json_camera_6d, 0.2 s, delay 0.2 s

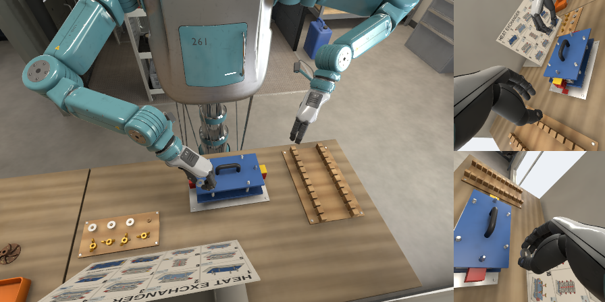R -74 86 644, -2 61 79, 93 30 -21, 16, tips 15 31 124, 24 62 125, 6 62 124. L 216 -55 708, -2 62 78, 43 -70 57, 32, tips 15 -23 124, 24 -70 125, 7 -70 125. Base. Camera 733, 2 -62 -79
{"right": {"position": [-0.074, 0.086, 0.644], "rotation": [0.363, -0.731, 0.578, 0.932, 0.298, -0.208], "gripper": 0.016, "thumb": [0.015, 0.031, 0.124], "index": [0.024, 0.062, 0.125], "middle": [0.006, 0.062, 0.124]}, "left": {"position": [0.216, -0.055, 0.708], "rotation": [-0.904, -0.344, 0.252, 0.426, -0.703, 0.570], "gripper": 0.032, "thumb": [0.015, -0.023, 0.124], "index": [0.024, -0.070, 0.125], "middle": [0.007, -0.070, 0.125]}, "base": [0.000, 0.000, 0.000]}

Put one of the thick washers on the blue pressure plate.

{"right": {"position": [0.037, 0.068, 0.670], "rotation": [0.354, -0.731, 0.583, 0.935, 0.286, -0.209], "gripper": 0.001, "thumb": [0.017, 0.043, 0.121], "index": [0.023, 0.055, 0.123], "middle": [0.006, 0.059, 0.123]}, "left": {"position": [0.216, -0.055, 0.708], "rotation": [-0.904, -0.345, 0.252, 0.426, -0.702, 0.570], "gripper": 0.032, "thumb": [0.015, -0.023, 0.124], "index": [0.024, -0.070, 0.125], "middle": [0.007, -0.070, 0.125]}, "base": [0.000, 0.000, 0.000]}
